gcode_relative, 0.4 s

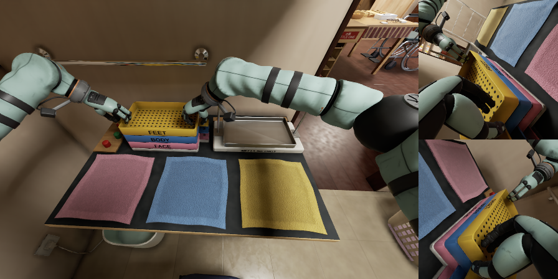R 606 72 128, 26 0 -97, 0 100 0, 24, tips 13 22 104, 18 57 106, 4 58 105. L 605 329 129, 26 0 -97, 0 100 0, 24, tips 13 -21 104, 17 -58 105, 3 -58 106. Base. Head 3 32. Camera 233 6 469, 66 4 -75, 5 -100 -1

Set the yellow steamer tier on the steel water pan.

T1 G91 G1 X-0.8 Y0.5 Z-7.8 A0.0 B0.0 C0.0 S24.1
T2 G91 G1 X0.7 Y-0.6 Z-9.7
